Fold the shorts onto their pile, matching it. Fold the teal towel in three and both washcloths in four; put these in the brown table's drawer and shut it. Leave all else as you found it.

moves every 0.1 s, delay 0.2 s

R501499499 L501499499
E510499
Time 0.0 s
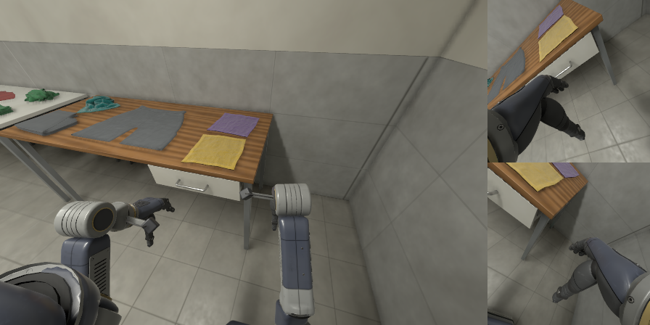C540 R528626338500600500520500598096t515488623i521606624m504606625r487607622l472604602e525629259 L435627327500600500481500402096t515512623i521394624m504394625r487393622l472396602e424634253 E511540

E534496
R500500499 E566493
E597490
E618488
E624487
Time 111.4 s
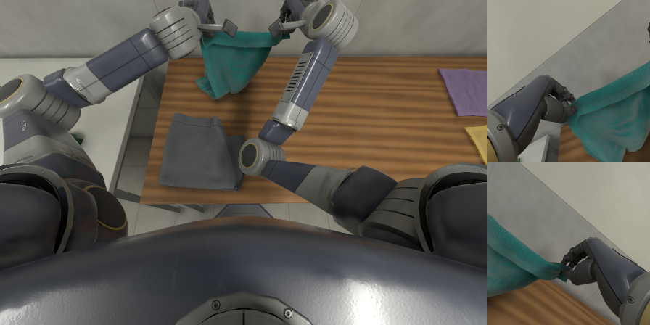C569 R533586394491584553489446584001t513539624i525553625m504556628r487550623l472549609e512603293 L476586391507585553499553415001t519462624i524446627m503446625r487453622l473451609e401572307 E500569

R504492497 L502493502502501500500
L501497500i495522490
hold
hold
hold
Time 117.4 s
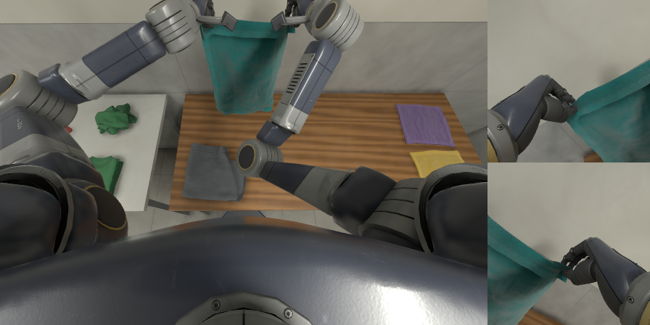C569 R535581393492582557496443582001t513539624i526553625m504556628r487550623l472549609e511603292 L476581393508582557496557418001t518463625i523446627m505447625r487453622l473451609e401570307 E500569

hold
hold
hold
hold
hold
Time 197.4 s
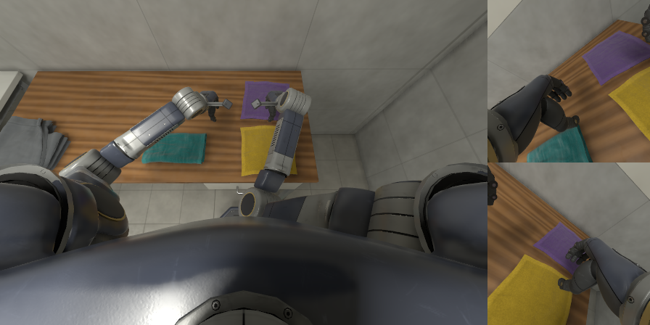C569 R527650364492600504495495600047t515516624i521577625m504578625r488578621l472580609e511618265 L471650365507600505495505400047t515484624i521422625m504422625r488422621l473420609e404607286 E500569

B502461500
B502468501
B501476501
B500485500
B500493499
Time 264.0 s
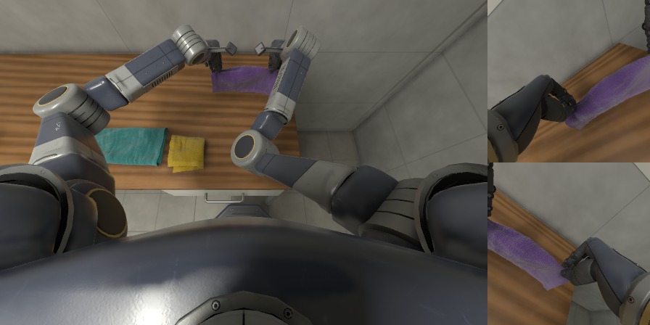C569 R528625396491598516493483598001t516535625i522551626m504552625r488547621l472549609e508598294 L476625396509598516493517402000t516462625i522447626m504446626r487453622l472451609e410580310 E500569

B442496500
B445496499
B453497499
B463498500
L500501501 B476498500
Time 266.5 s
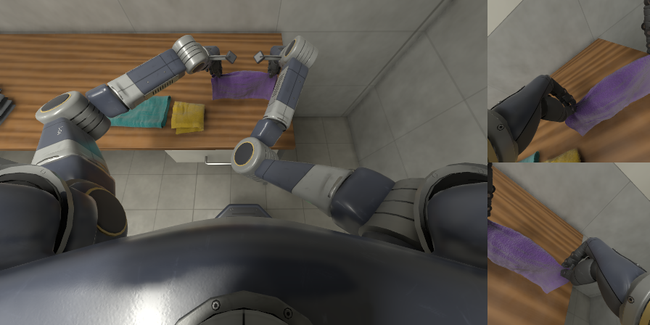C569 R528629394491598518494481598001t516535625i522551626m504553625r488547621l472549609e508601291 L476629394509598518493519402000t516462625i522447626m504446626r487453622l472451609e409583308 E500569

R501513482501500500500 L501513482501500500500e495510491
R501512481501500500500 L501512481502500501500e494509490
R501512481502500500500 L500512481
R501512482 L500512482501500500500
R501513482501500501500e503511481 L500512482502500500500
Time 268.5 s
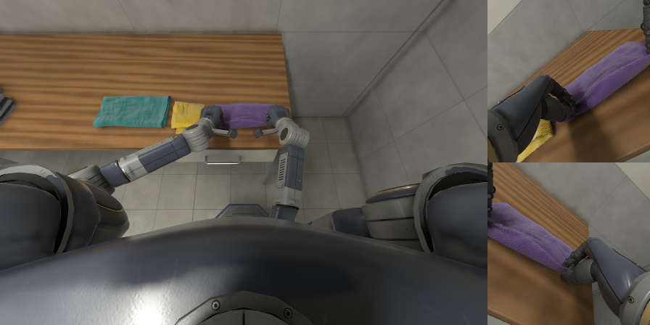C569 R528657357491595530493470595001t517536625i522551626m504553625r488547621l472549609e523626243 L476657357509595530493530405000t516461625i522447626m504446626r487453622l472451609e402610277 E500569

R501503495 L500503495
hold
R501501499
hold
Rl500501500 Lt503468484m500510495r500499500
R501500499t501524490i498491496m500498498r499506501l498506501e496498502 Lt502478490i498512495m500503497r499493501l499494501
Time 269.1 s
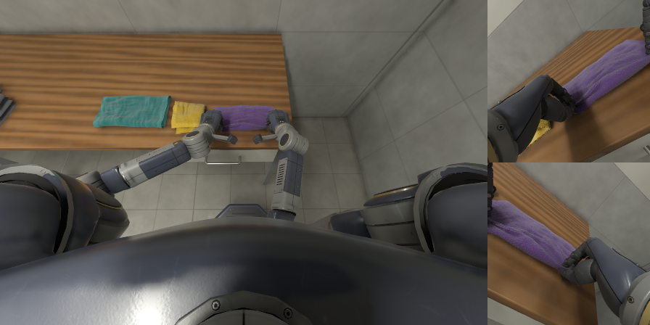C569 R528659355491595531493469595001t517536625i522551626m504553625r488547621l472549609e520623239 L476659354509595530493531405000t516461625i522447626m504446626r487454622l472451609e401611274 E500569

R501499499t499503497i499507500m500510500r499513501l498516502e493497503 L499500500t500500498i499494500m500491499r499479503l498486501
Rt499487499i500519499m500517500r499523501l500522501e492497503 Lt499516500i499482499m500487500r499479500l499479501
Rt499483500i500518500r500518500 Lt499520501i499482500m500483500r500485499l501484500
R500498500t499481500i500518498m500513500r501510499e492496503 L500498499t498522501i499483499m500487500r501493498l501490499
R500497499t500492500i500507499m500506500r501506499l501506499e490494504 Lt499515499i499493499m500493500r501494499l501493499
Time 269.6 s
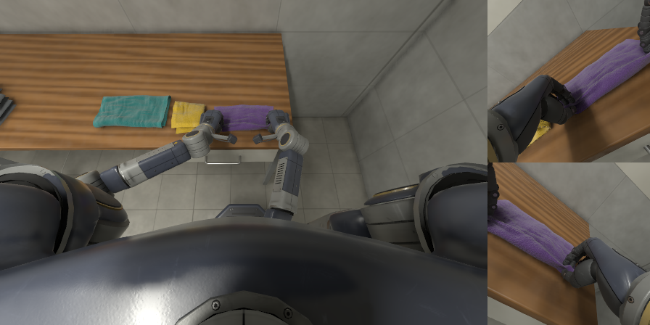C569 R528659354491595530493469595016t516532624i521562626m504565625r487563622l471566611e517622240 L476659355509595530493531405015t516467624i522438626m504436625r486435623l471435610e401611274 E500569

Rt500498500m500503500l501504499e491495503 L501499499t499511499i500499499
R501498499t500502501i500499501 L501499499i500501500
Ri500499501 L501498499t499504500m500501500
R500498499t500501500 Lt499502500
L501498499t500499501
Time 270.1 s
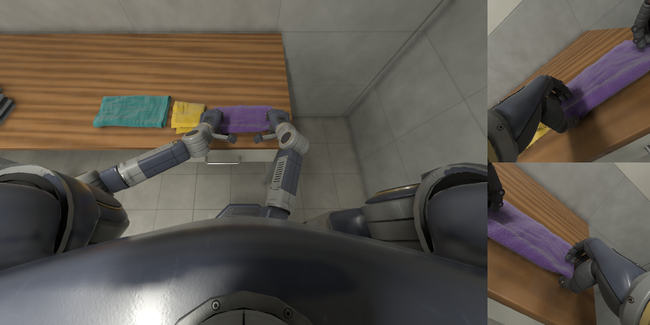C569 R528658354491595530493469595038t515520624i521573625m504573625r488573621l472575609e513620241 L476658354509595530493531405043t515485623i521427625m504427625r487427622l472425609e401611274 E500569

Lt500498501
R500499499 Lt500496501
R500498499 L501498500t500495500
R501498499 Lt500495500
L500498499
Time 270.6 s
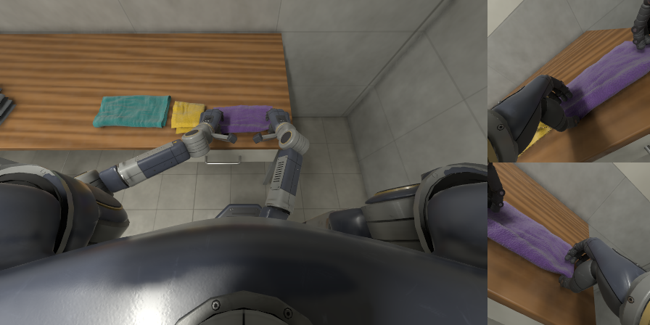C569 R528657354491595530493469595037t515521624i521573626m504573625r488573621l473575609e513620241 L476657354509595530493531405041t514483624i521427626m504428625r487427622l472425609e401611274 E500569

R501499499
hold
hold
hold
R501493500498500500500e493495507 L501493500499500500500
R501485501497500500500 L501485500497500500500
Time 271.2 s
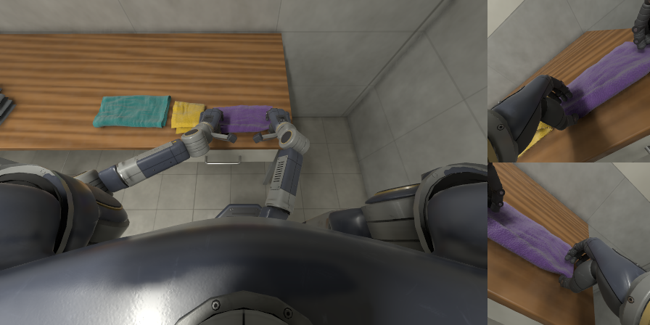C569 R528657354491595530493469595037t515521624i521573626m504573625r488573621l473575609e513620241 L476657354509595530493531405037t515479624i521427626m504428625r487427622l472425609e401611274 E500569

R500481502496499499500 L500481501495501501500
R500480502494497499500 L501480502494503501500
R502482504495492498500 L500482503495508502500
R504485506496488497500 L499485503496512503500
R505487507496486497500 L497487504496514504500
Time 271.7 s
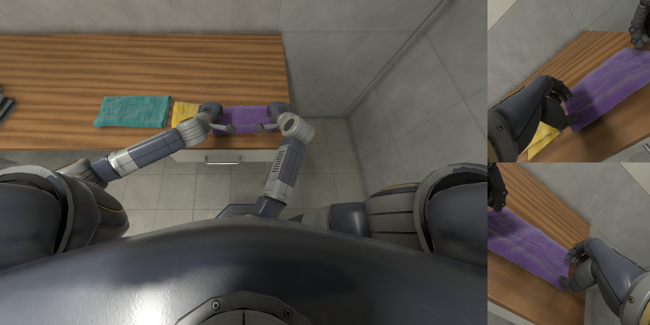C569 R528649355491597522489477597037t515521624i521573626m504573625r488573621l473575609e509618247 L476649355509597522489523403037t515479624i521427626m504428625r487427622l472425609e399606280 E500569

R506488509496485497500 L495487505496515504500
R508489512496486497500 L494488506496514503500
R509490514496486497500 L493489506496514503500e489456517
R511490516496486497500 L491491507496514503500
R513491519497486497500 L490492508496514503500
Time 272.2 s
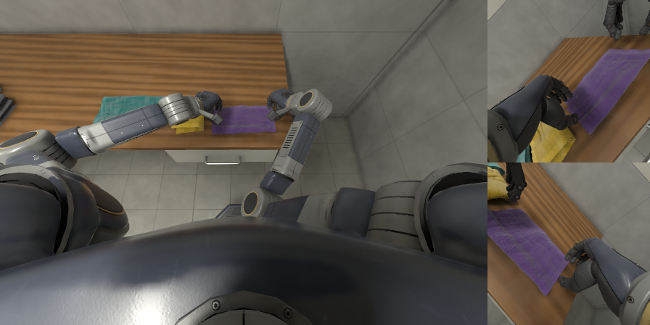C569 R531642361493599512462486592037t515521624i521573626m504573625r488573621l473575609e514619265 L473642358507599513462514409037t515479624i521427626m504428625r487427622l472425609e391588289 E500569

R514493521497486497500 L489493508496514503500
R515494521496486497500 L488494509496514503500
R515495520497488497500 L488495509496512503500
R514497519498490498500 L489496508497511503500
R511498515498492499500 L491498506497509502500
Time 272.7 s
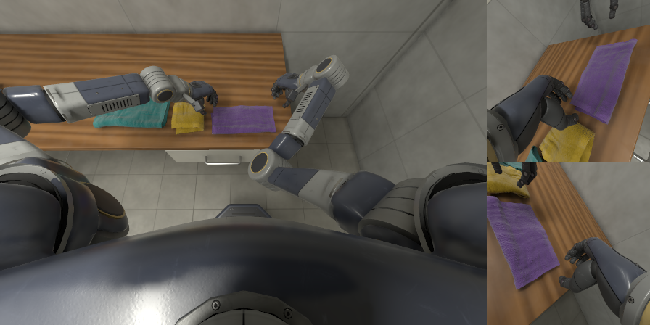C569 R538639372498600503438496578037t515521624i521573626m504573625r488573621l473575609e519612288 L466639363502600504438505421037t515479624i521427626m504428625r487427622l472425609e389563296 E500569

R508498511499494499500 L494498504498506501500
R504499505500497499500 Le501503501
L500500499500501500500
R501499499500500500500
L501499498
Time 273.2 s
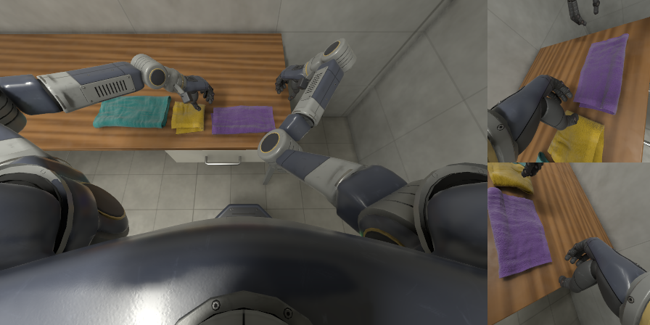C569 R542638378500600500429500571037t515521624i521573626m504573625r488573621l473575609e525606299 L462638366500600500430500429037t515479624i521427626m504428625r487427622l472425609e390560297 E500569

hold
R500500499t500495500i500504500m500504500r500505500l500505500 L502499498500501500500t500504500i500496500m500496500r500496500l500496500
R494500498500496500500t500487500i500513500m500512500r500513500l500513500e497498502 L505500495500504500500t500513500i500488500m500487500r500487500l500488500
R487501498500492500500m500512500e497497503 L510501491501507501500i500488500l501490500
R480503497499488501500e498497503 L515503486502512501500
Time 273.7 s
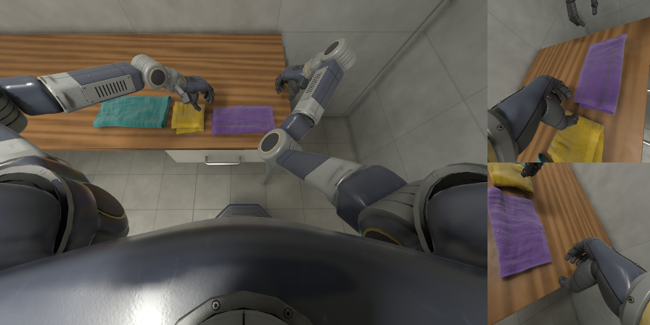C569 R542638378500600500429500570041t515519624i521575626m504575625r488575621l472578609e525606300 L463638365500600500428500430040t515480624i521425626m504426625r487425622l472423610e390560297 E500569

R476504496498485501500r500503500 L519504484502515501500l501497500e504508504
R474505497499484501500 L521505484502516501500e507509507
R474506497499484501500 L522507485502516501500e508510508
R474507497498484501500 L523507487502516501500
R474507497499484501500 L524507489502516501500
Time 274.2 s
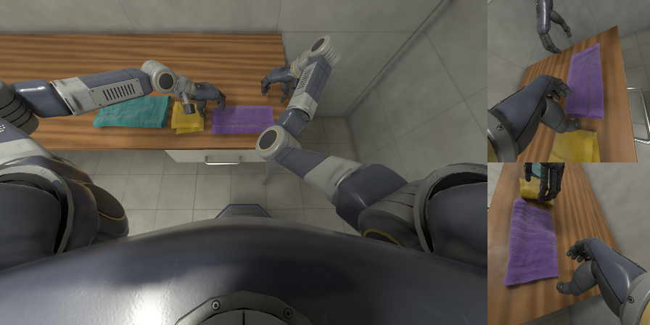C569 R529640377499600498413500549063t515508624i521586626m504585625r487586621l472588609e523604301 L472640358499600503413501451062t515492624i521415626m504415625r487414622l473412610e391563299 E500569

R474508498499485501500 L525508492502515501500
R473508498499486501500 L526508494502514501500
R472509497499487501500 L529509495501513501500e521511516
R470510497499488501500 L533510496501512500500e525511518
R471511497498489501500 L533511497502511500500
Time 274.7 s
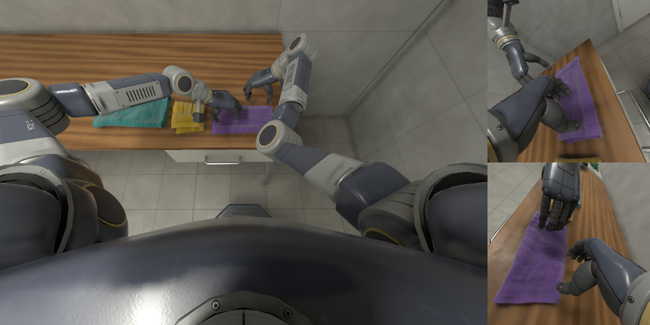C569 R514645376499600494402500522063t515508624i521586626m504586625r487586621l472588609e523601303 L486645354498600507402500478062t515492624i521415626m504415625r487414622l473412610e398570305 E500569

R475513497498490500500 L529513497502511500500
R483513498499491500500 L520513498502509500500
R491513498500493501500 L510513498501507500500
R497513499 L504513498
R500511499500499500500 L501512498
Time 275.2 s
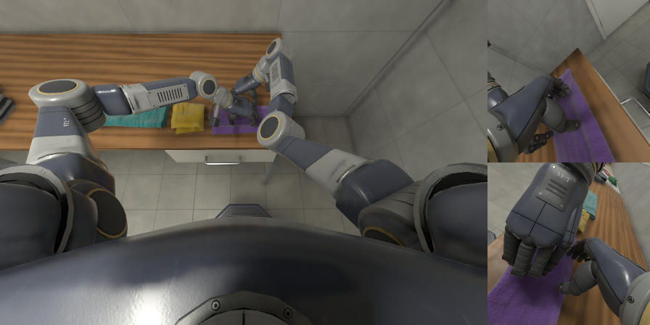C569 R501652375500600491400500502063t515508624i521586626m504586625r487586621l472588609e524597306 L500652353500599510400500498062t515492624i521415626m504415625r487414622l473412610e410577312 E500569

R501506498 L500507499
R501501499
hold
hold
R501501498 L500500499
